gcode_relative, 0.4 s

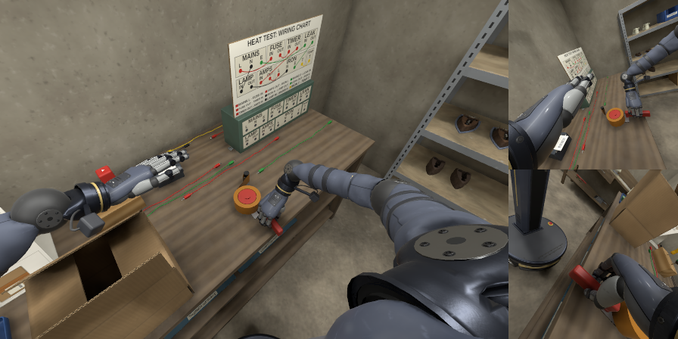R 455 -293 34, 0 0 -100, -25 97 0, 15, tips 16 31 124, 17 62 125, 3 61 125, -13 58 121, -27 57 109. L 490 -9 345, -2 -49 -87, -53 74 -41, 30, tips 55 -104 75, 27 -143 97, 4 -153 102, -18 -145 97, -40 -123 85. Base. Head -28 48. Camera 120 -38 782, 59 -32 -74, -47 -88 0

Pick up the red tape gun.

T1 G91 G1 X-59.4 Y-16.3 Z-0.5 A0.0 B0.0 C0.0 S0.4
T1 M100 (thumb) -1.2 -0.3 0.4
T1 M100 (index) -0.2 -1.2 0.0
T1 M100 (ring) -1.1 1.0 0.4
T2 G91 G1 X0.0 Y0.0 Z0.0 A0.0 B0.0 C0.0 S29.1
